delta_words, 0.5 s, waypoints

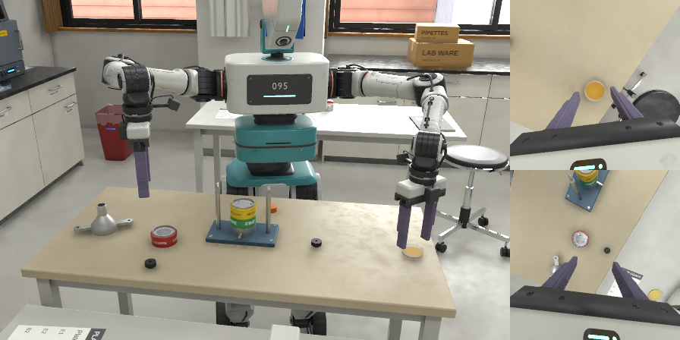R -271 490 1106, 0 100 0, 17 0 -99, 85. L 411 648 1114, 0 100 1, 87 0 49, 75. Base. Camera 693, 0 38 93, 100 0 0

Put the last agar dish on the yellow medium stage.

R right 0 tipaway 0 L right 1 down 25 near 1 tipaway 0 B500500500
